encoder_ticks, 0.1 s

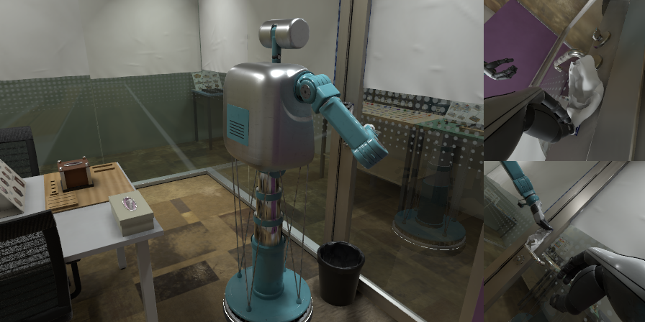R joints 10 53 -35 122 3 -19 44, 455 -162 1043, 54 35 -77, 64 42 64, 30, tips 15 24 124, 24 69 126, 7 70 125. L joints 75 46 -90 90 -10 1 -31, 642 139 1151, 97 -23 10, 15 86 49, 0, tips 15 -43 124, 21 -54 125, 4 -51 124. Torso joints 433. Base. Camera -866 -1213 1517, 48 81 -34, 86 -52 -2
2158,2651,1645,3435,2079,1836,2554,30,15,24,124,24,69,126,7,70,125,2900,2573,1028,3069,1937,2058,1698,0,15,-43,124,21,-54,125,4,-51,124,433,0,0,2048

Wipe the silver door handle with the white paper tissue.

2161,2651,1643,3433,2080,1837,2553,30,15,24,124,24,69,126,7,70,125,2812,2547,1097,3021,1906,2082,1663,0,16,-53,120,21,-46,122,4,-48,123,432,0,0,2048
